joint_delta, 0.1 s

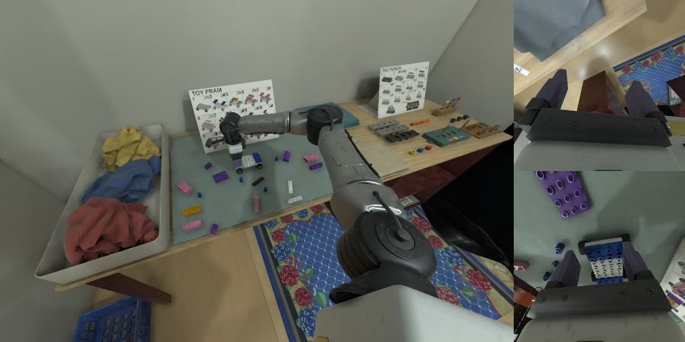R joints 90 75 -101 85 -89 79 -30, 486 -568 74, 0 1 -100, 63 -78 0, 69. L joints 2 114 10 116 117 -90 28, 365 446 307, 0 0 -100, 0 -100 0, 94. Torso joints 233. Head -69 47. Camera 189 -74 602, 25 -63 -73, -93 -36 0

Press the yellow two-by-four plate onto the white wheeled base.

R527472469547500494573475 L501502500498502500498500 T499
